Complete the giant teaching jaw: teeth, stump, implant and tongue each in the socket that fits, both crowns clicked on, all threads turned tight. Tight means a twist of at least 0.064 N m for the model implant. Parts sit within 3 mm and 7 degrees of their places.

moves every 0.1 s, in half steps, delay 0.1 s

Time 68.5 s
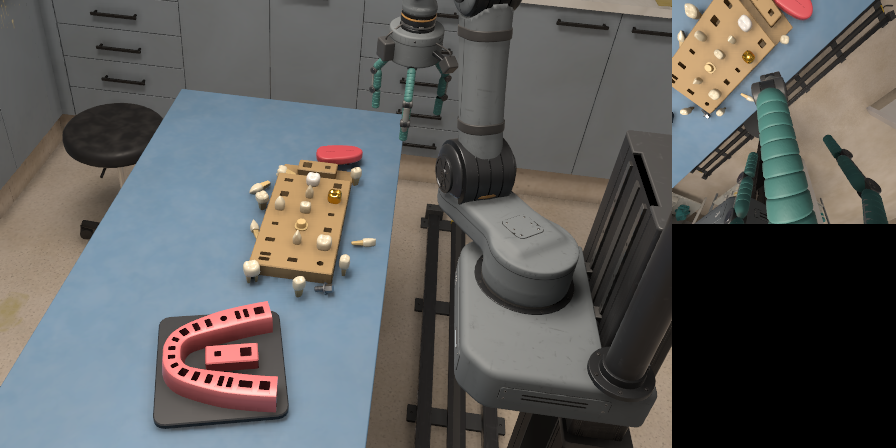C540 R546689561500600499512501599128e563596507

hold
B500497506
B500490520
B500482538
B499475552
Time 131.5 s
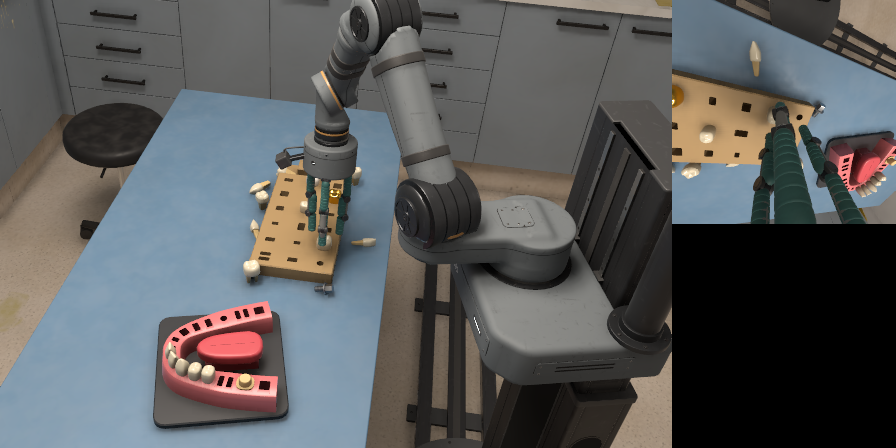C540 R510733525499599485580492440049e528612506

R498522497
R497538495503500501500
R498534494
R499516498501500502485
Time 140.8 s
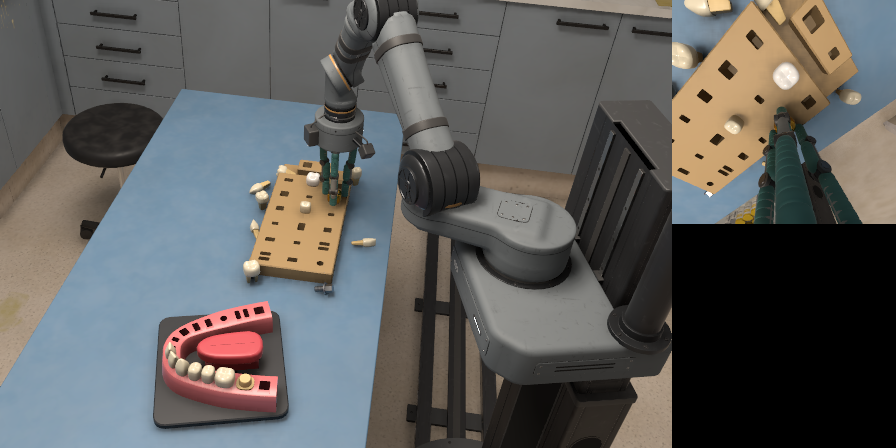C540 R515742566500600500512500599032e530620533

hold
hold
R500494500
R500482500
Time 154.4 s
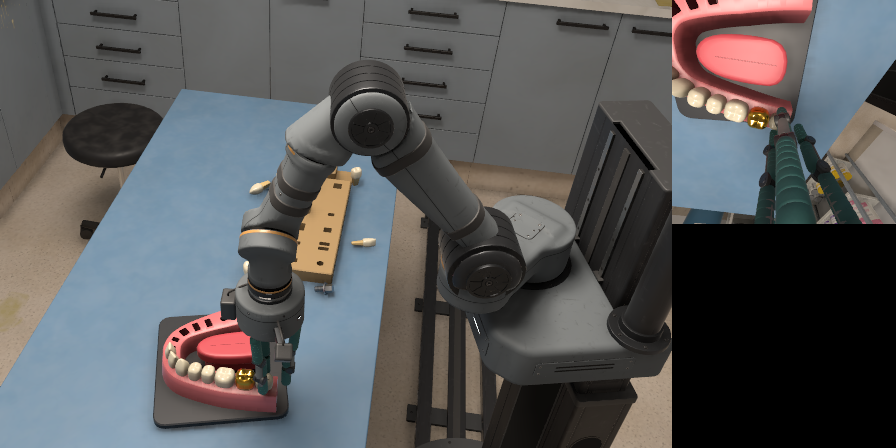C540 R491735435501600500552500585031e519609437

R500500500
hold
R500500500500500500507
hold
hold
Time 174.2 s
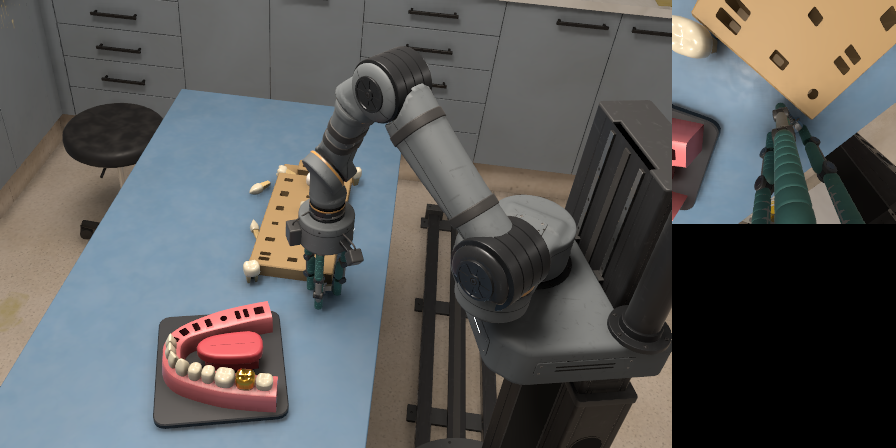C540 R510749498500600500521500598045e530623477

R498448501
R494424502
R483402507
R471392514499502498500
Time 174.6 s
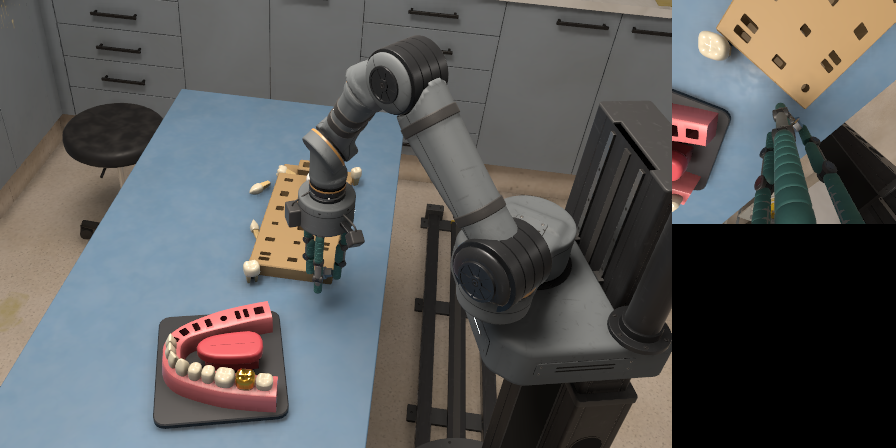C540 R509736498500600500521500598045e534617473

R454392521499510498500
R440404528499522498500
R433428533497546499500
R430448535498568501500
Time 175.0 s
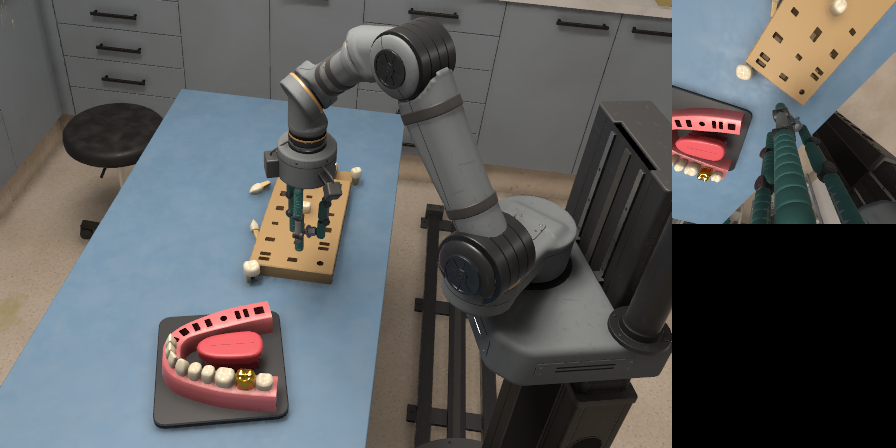C540 R498715503501600500532500595045e534608468

R433468533498578501500
R436484530498580501500
R438496529499580503500
R438504529501580502500
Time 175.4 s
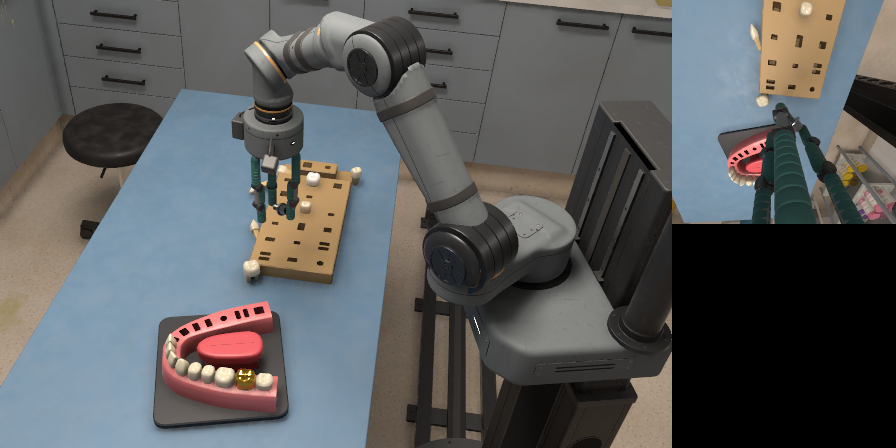C540 R484708510501600498579500562045e526611474

R438516529501578502500
R436528530499576503500e454552533
R431550534499570503500e446564541
R428570533499558503500e441572544
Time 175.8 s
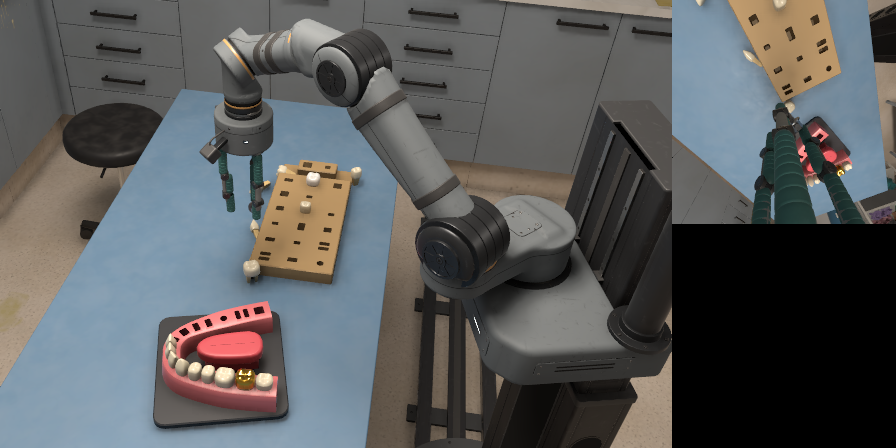C540 R471713516501600498600499509045e516619481

R433592533501534502500
R446602527
R463604517502502503500
R478592510
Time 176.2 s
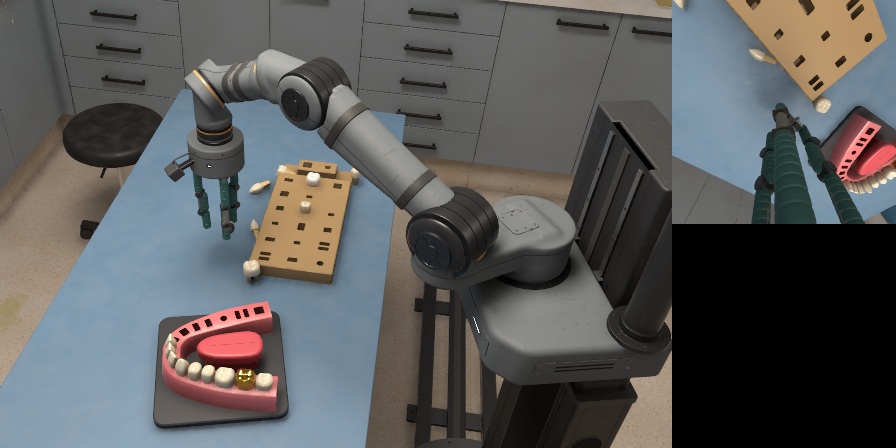C540 R459733522502600497599498487045e503636490

R489576505
R495556503
R500532500
hold
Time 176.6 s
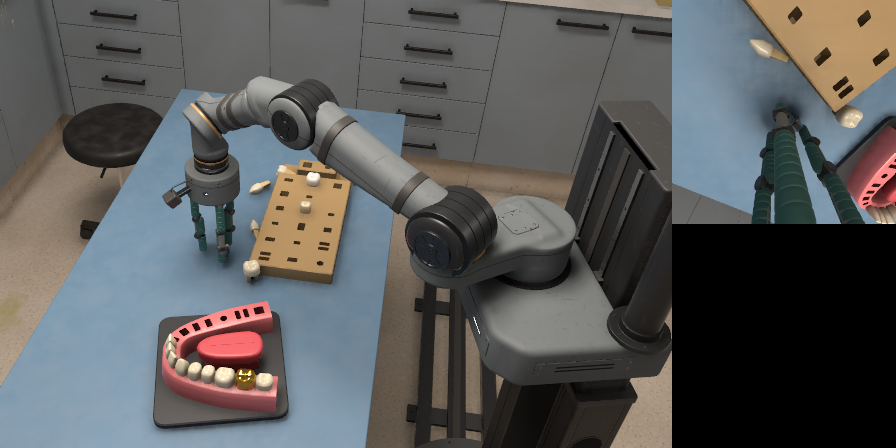C540 R456747523501600498599499487045e499647493

hold
hold
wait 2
R500500500
hold
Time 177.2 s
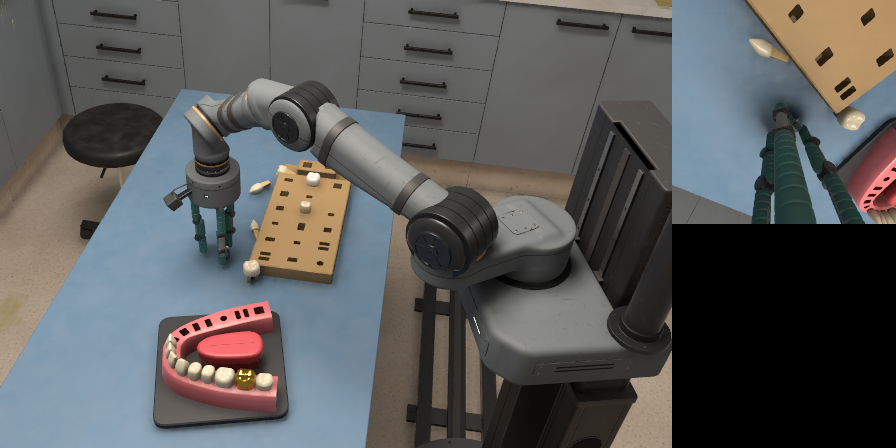C540 R457748523500600498599500487045e499647493

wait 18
R500506500
R500510500
R500510500
R498508501
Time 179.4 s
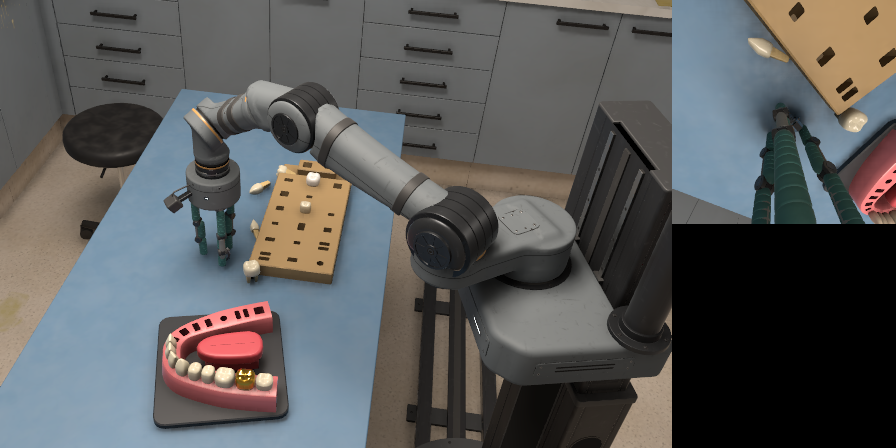C540 R457749523500600498599499487045e499648493

hold
hold
hold
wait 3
R500500500500500500510
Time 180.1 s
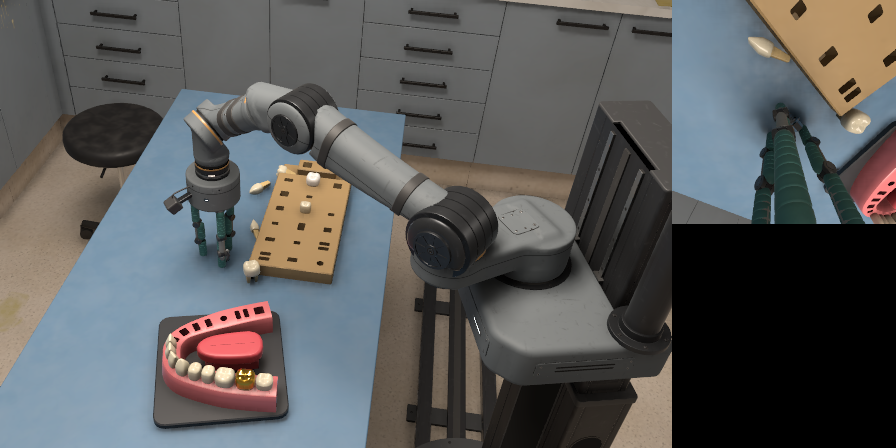C540 R456750523500600498599500487045e499649493

hold
hold
hold
R500498500
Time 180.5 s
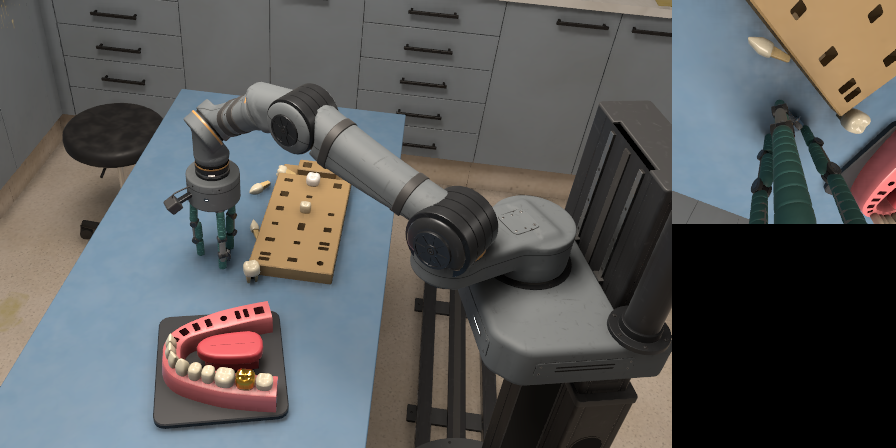C540 R456750523500600498599500487055e499649493

R500480500
R503462501
R503466501
hold
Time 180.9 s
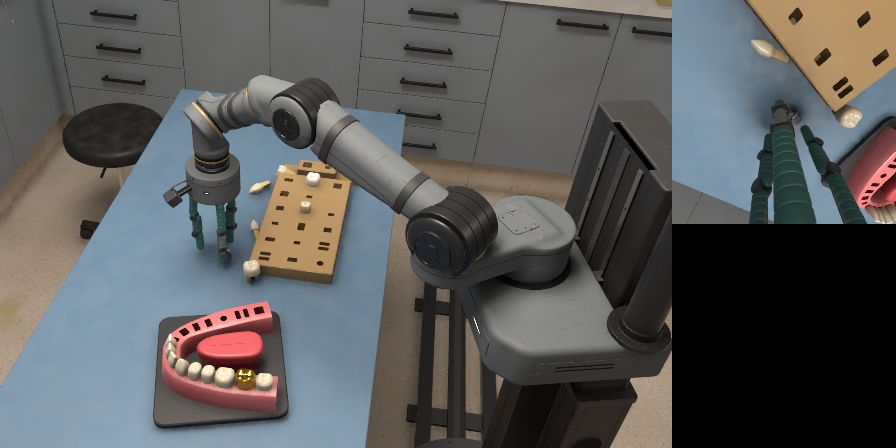C540 R457745523500600498599500487055e499646493

hold
hold
R499498498507494500475
R501494494516486499500
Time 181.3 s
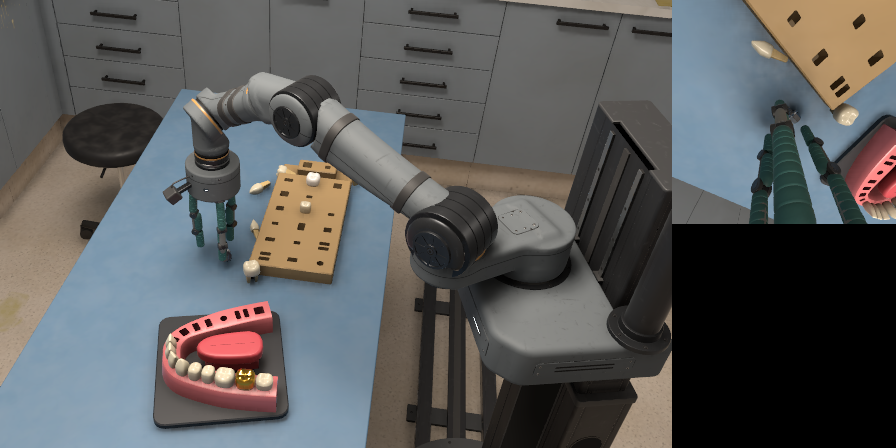C540 R457744523500600499599500488055e500645492

R502492489524478496500
R504494488530474494500e511496433
R506494487536472493500e513502422
R509496484539472491500e508498422
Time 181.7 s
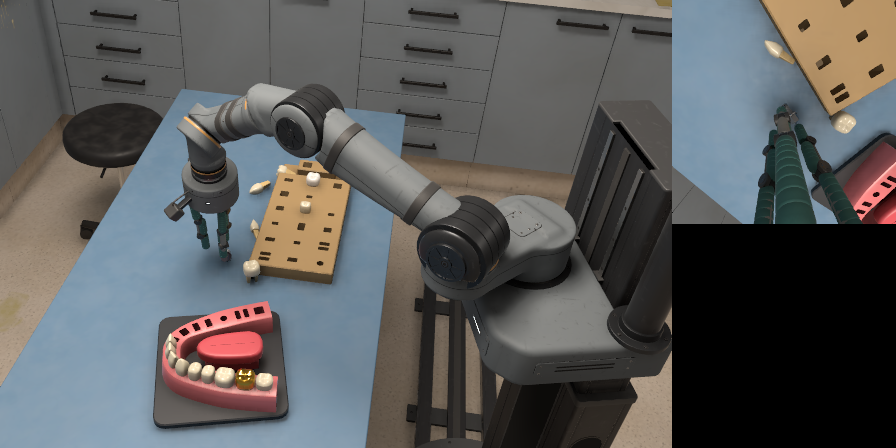C540 R457743521501599517600498504030e501643483

R508496483539472486500e503506426
R504498485539470483500
R504500485541470482500
R507502486540472481500
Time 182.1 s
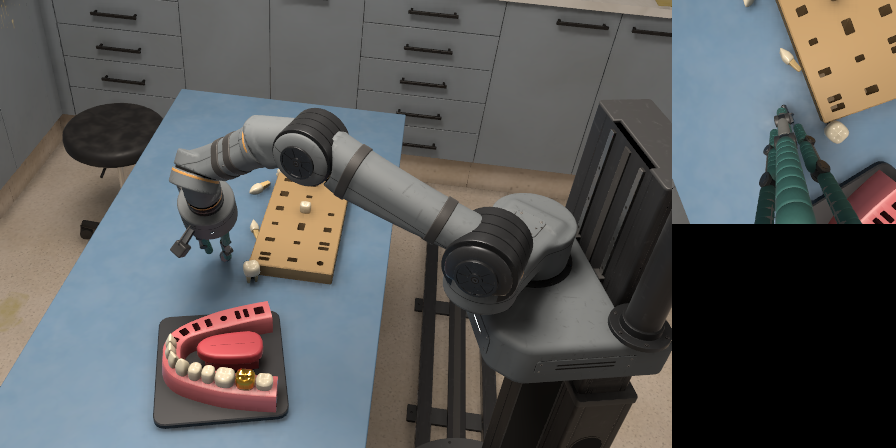C540 R459742518503590544596485524030e503644467

R506500487537476483500
R503502491532480483500
R501502494526486485500
R501502497518490488500
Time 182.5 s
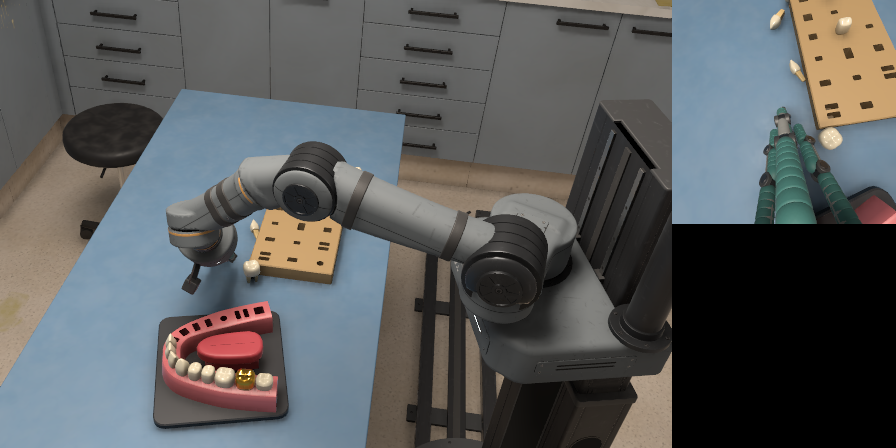C540 R460743515504576565588466534030e503650455

R500502500510494493500
hold
hold
hold
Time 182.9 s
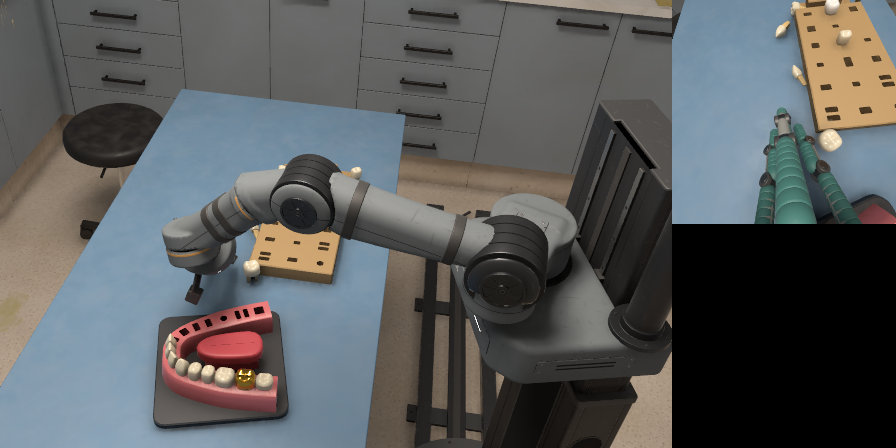C540 R460743515504571570585461535030e502654452

R502516513500504500500
R505530526502508499500
R505528526
R499514513500502500470
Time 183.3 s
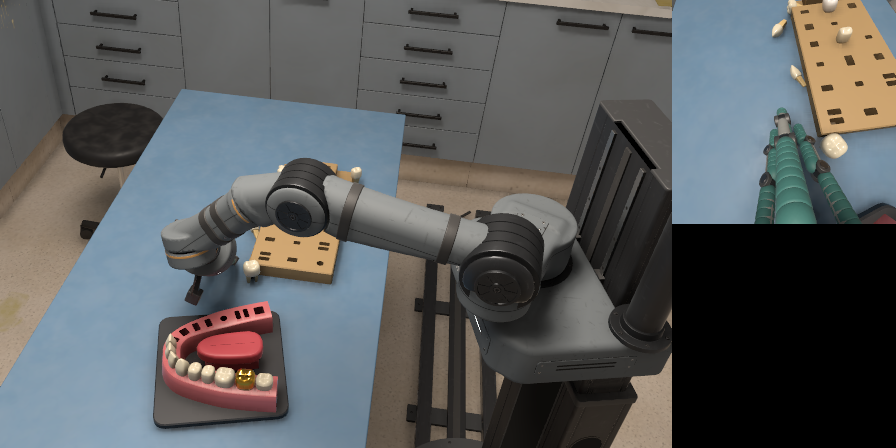C540 R461747519507571570586460531030e500657454

hold
hold
R500500500
hold
